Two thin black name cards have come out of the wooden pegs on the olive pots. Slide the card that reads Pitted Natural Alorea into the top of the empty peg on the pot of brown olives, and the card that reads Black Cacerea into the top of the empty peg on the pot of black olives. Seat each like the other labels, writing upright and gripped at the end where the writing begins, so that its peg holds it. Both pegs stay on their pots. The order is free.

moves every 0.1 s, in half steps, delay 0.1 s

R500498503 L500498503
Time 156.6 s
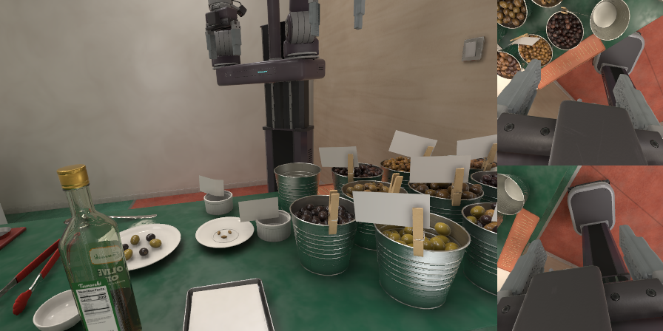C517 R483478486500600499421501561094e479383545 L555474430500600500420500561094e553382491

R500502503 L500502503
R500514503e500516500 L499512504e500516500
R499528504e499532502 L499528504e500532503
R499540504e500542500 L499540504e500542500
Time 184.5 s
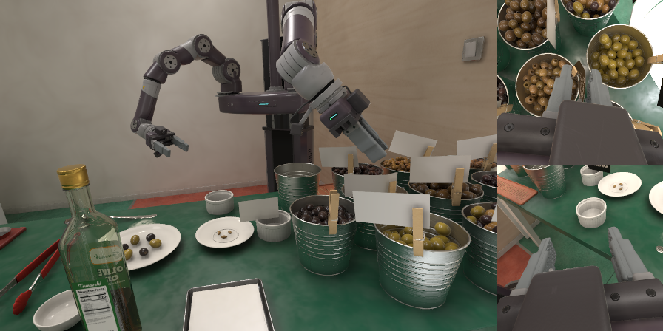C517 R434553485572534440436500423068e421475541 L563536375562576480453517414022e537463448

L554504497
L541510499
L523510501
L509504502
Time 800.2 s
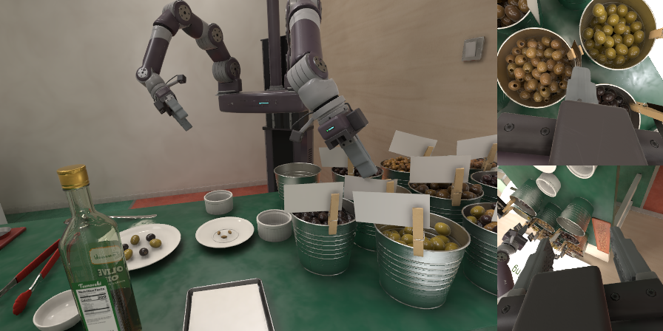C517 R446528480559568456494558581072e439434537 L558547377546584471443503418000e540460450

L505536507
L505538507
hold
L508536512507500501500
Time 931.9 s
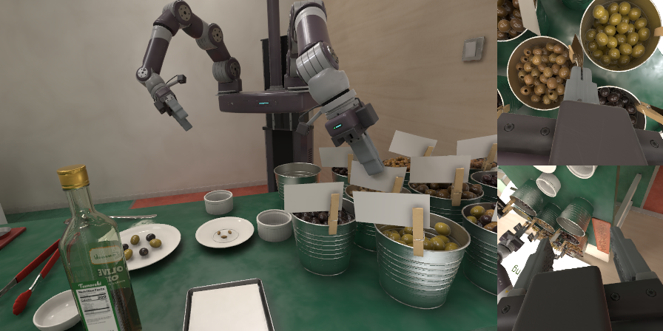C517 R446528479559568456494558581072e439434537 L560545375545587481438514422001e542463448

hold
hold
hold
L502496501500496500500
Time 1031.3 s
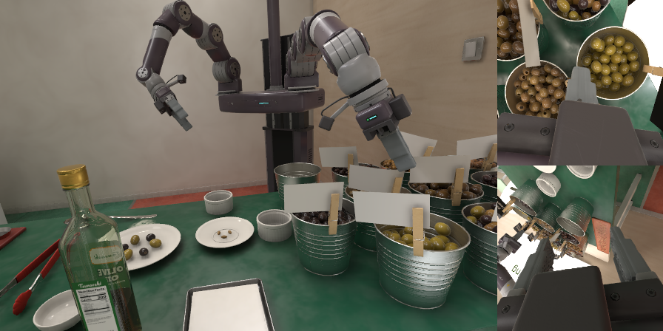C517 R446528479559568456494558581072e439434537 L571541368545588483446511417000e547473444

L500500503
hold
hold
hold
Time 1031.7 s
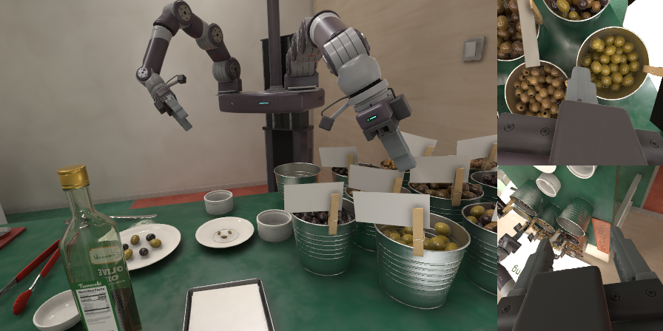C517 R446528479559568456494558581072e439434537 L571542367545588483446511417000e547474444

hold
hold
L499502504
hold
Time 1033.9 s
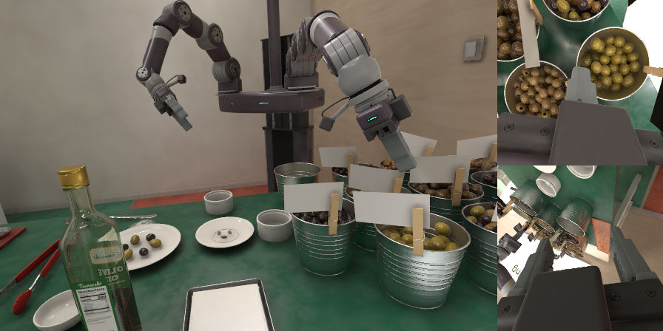C517 R446528479559568456494558581072e439434537 L571542367545588482446511417000e547474444

hold
hold
hold
hold
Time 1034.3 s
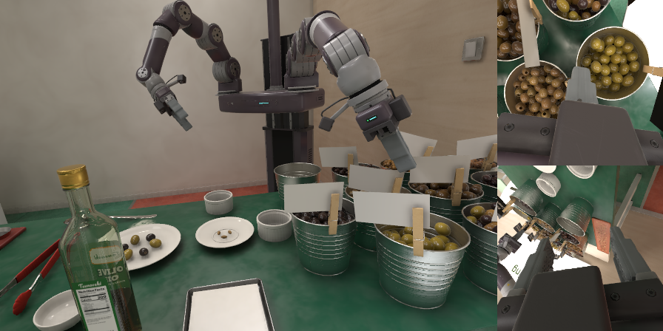C517 R446528479559568456494558581072e439434537 L571542367545588482446511417000e547474444

L500506506
hold
hold
hold
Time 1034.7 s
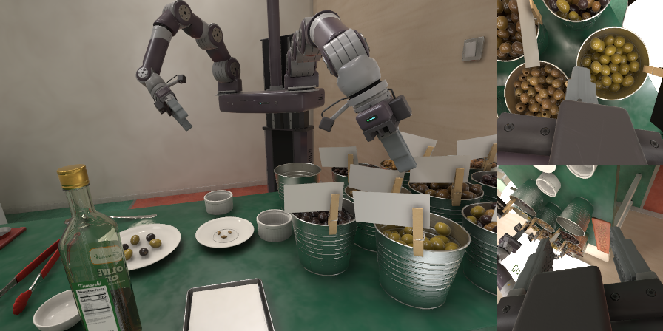C517 R446528479559568456494558581072e439434537 L571542367545587482446511417000e547474444

hold
L502504504
hold
hold
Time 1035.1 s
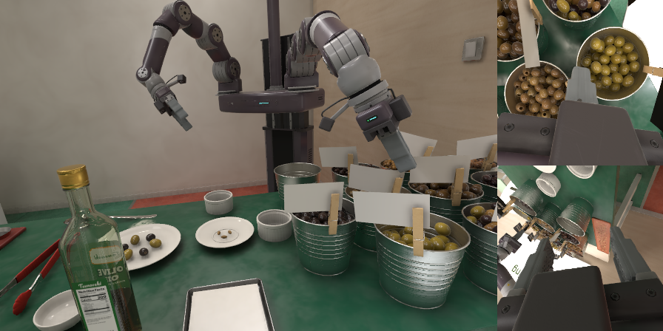C517 R446528479559568456494558581072e439434537 L571542367545587482446511417000e547474444

hold
hold
hold
hold
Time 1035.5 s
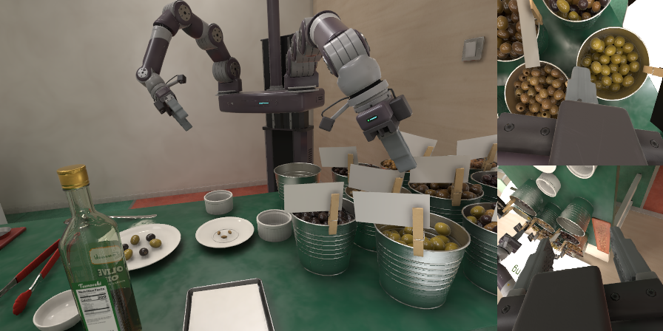C517 R446528479559568456494558581072e439434537 L571542367545588482446511417000e547474444

hold
L499502504
hold
hold
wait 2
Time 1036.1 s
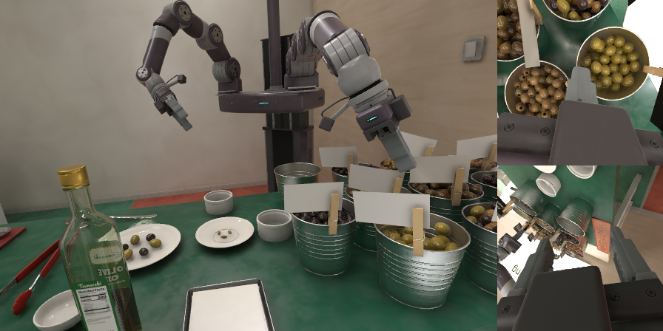C517 R446528479559568456494558581072e439434537 L571542367545588482446511417000e547474444

hold
L502502504
hold
hold
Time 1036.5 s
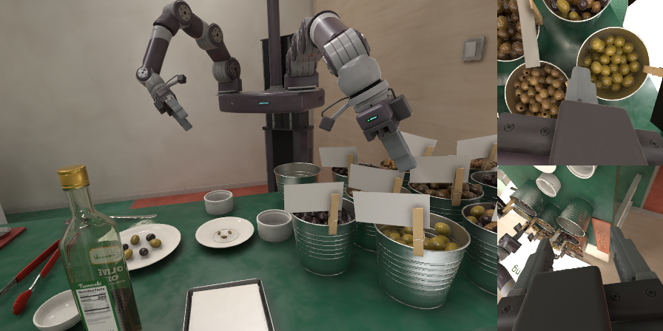C517 R446528479559568456494558581072e439434537 L571542367545588482446511417000e547474444

hold
hold
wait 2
L500500503
hold
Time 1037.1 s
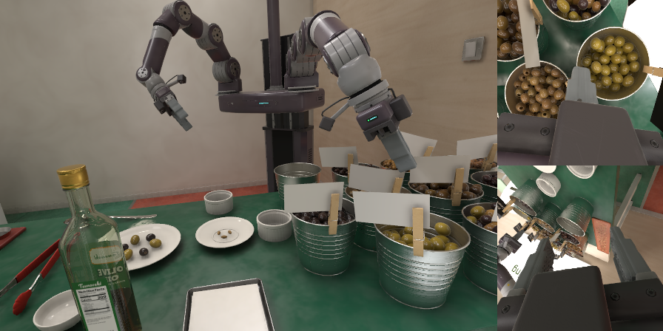C517 R446528479559568456494558581072e439434537 L571542367545588482446511417000e547474444

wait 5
L500498503
L499498504
hold
hold
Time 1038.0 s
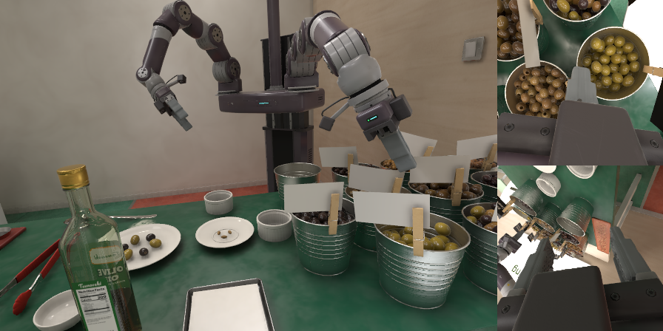C517 R446528479559568456494558581072e439434537 L571542367545588483446511417000e547474444

hold
hold
hold
L500498503
L500496503
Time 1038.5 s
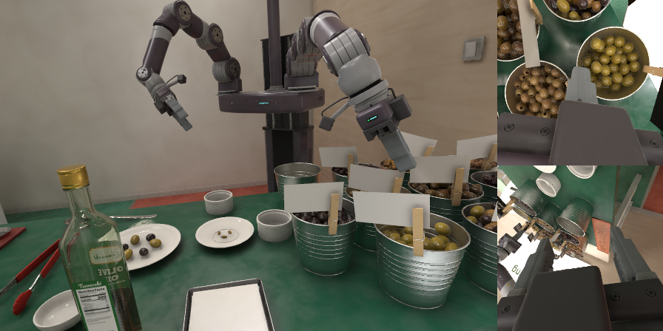C517 R446528479559568456494558581072e439434537 L571542367545588483446511417000e547474444

hold
hold
hold
hold
hold
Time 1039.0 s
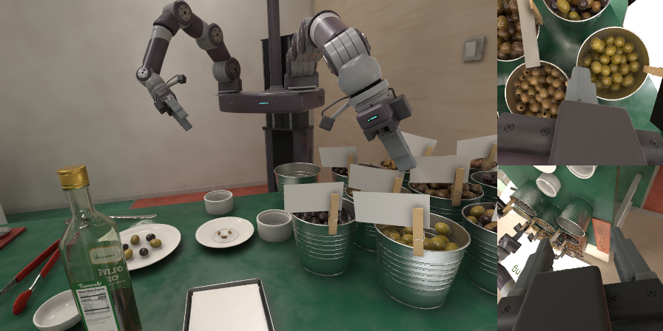C517 R446528479559568456494558581072e439434537 L571542367545588483446511417000e547474444

hold
hold
L500496503
L500494503
L500492503
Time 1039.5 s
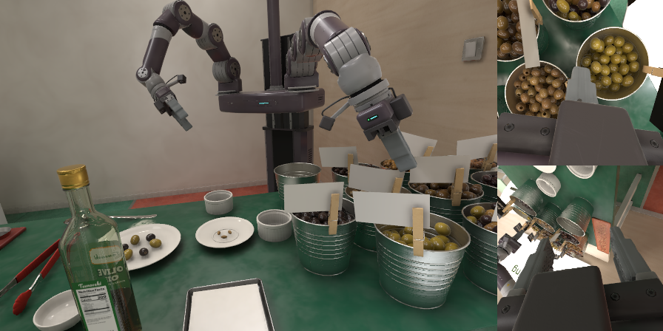C517 R446528479559568456494558581072e439434537 L571541367545588483446511417000e547474444

L500492503
L500490503
L500488503
L500486503
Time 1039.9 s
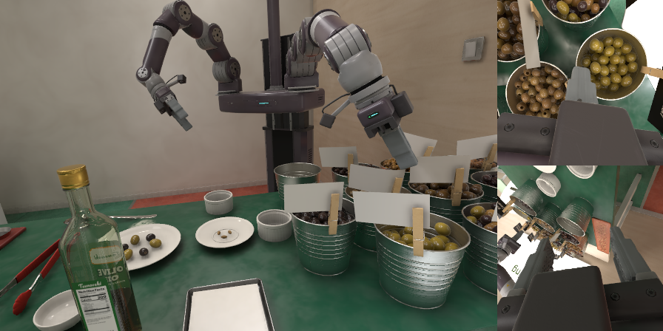C517 R446528479559568456494558581072e439434537 L571540367545588483446511417000e548474444

L499490504
hold
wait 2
L502496504
hold
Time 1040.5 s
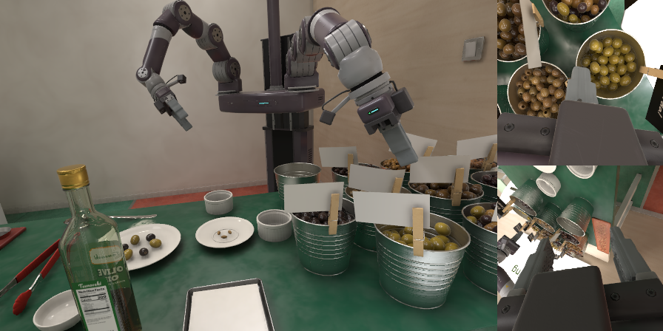C517 R446528479559568456494558581072e439434537 L571539367545588483446511417000e547473444

hold
hold
L498478511
L498458517500500500540
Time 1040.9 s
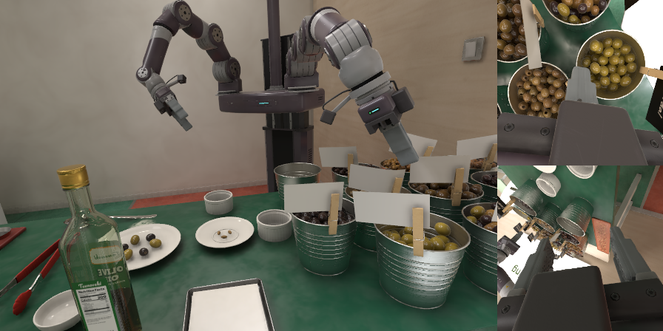C517 R446528479559568456494558581072e439434537 L571538367545588483446511417000e548473444

L497446524500500500540
L497446534500500500540
L495446554500500500520
L495450573
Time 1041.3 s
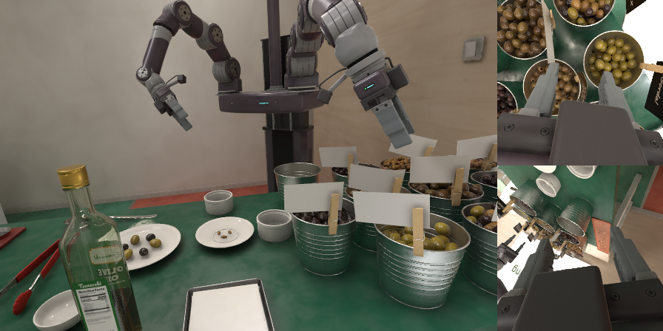C517 R446528479559568456494558581072e439434537 L570528373545588482446511417060e547459448

L493456584
L492458591
L493460590
L494462583
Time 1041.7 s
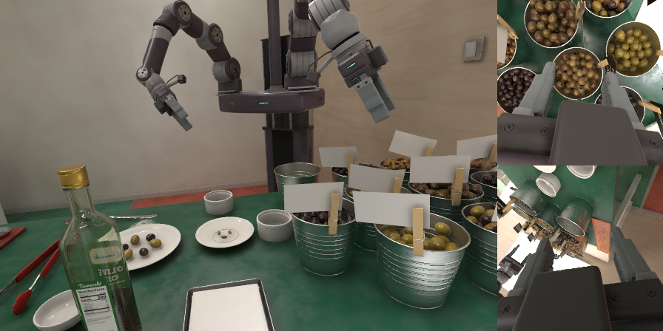C517 R446528479559568456493558581072e439434537 L569519390545587481446510417060e547438460

L494470564
L496480544
L499490523
hold
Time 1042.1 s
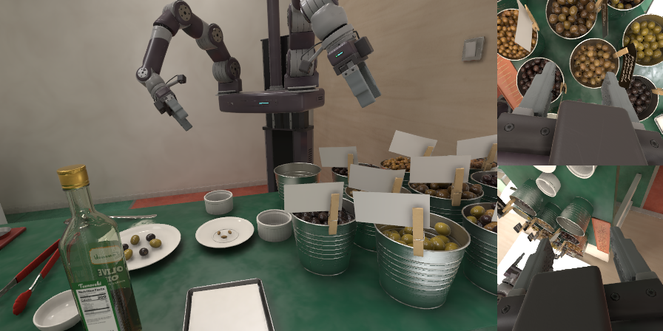C517 R446528480559568456493558581072e439434537 L567513402545588482446510417060e547427470

hold
hold
hold
hold
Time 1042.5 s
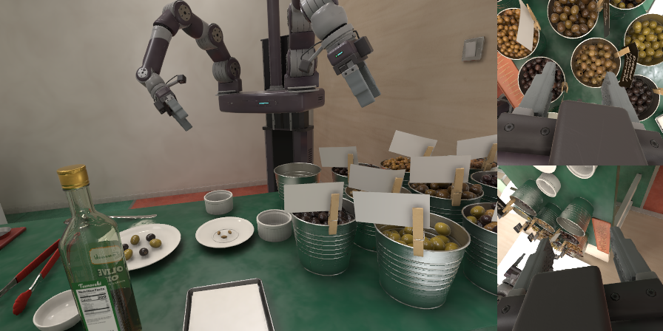C517 R446528479559568456494558581072e439434537 L567514402545588483446511417060e547427471

hold
hold
hold
hold
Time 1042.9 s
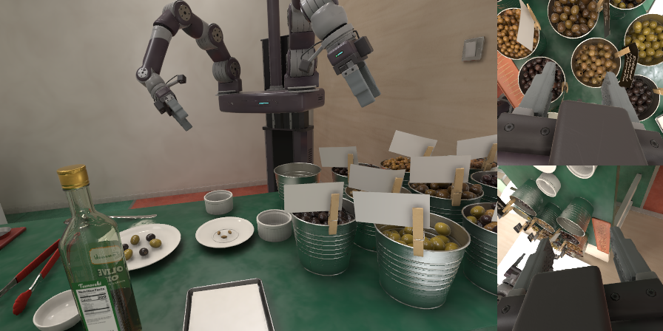C517 R446528479559568456494558581072e439434537 L567514402545588483446511417060e547427471

hold
hold
hold
hold
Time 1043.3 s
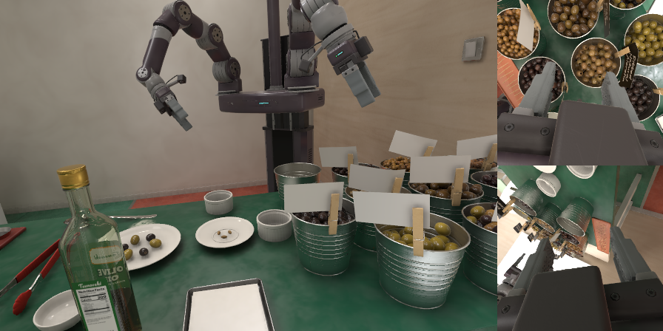C517 R446528479559568456494558581072e439434537 L567514402545588483446511417060e547427471

done
